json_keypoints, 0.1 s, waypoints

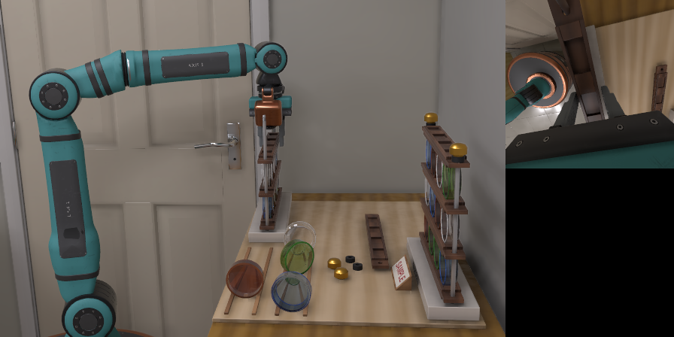R 514 247 214, 0 1 -100, 97 23 0, 43. Camera 1047 -1423 560, -32 92 -23, 95 33 -3
{"arm": {"points": [514.4, 245.9, 334.2, 483.6, 239.7, 214.2, 544.6, 254.3, 214.1]}}

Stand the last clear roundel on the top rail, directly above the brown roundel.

{"arm": {"points": [514.7, 247.7, 341.6, 484.4, 240.4, 221.7, 544.3, 254.7, 221.5]}}
